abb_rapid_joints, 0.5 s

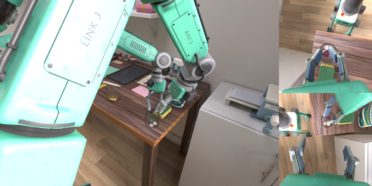R joints 147 -10 -3 106 43 -45 71, 504 -182 178, 6 34 -94, 99 -17 0, 101. L joints 111 -18 33 51 -3 -73 62, 517 -82 101, -37 -21 -90, -50 87 0, 19. Torso joints 228. Base. Camera 67 -460 540, 59 62 -52, 73 -68 3
T_ROB_R: MoveAbsJ [147.4,-9.8,-2.5,106.3,43.4,-44.6,70.8], vmax, fine, tool0;
T_ROB_R: g_MoveTo 101.0;
T_ROB_L: MoveAbsJ [110.8,-17.7,32.9,51.5,-3.0,-73.1,62.3], vmax, fine, tool0;
T_ROB_L: g_MoveTo 19.4;
Set_torso [228.1];
Set_base [0.0,0.0,0.0];

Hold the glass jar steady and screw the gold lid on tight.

T_ROB_L: MoveAbsJ [111.0,-17.6,33.0,51.7,-3.0,-73.0,62.3], vmax, fine, tool0;
T_ROB_L: g_MoveTo 33.6;
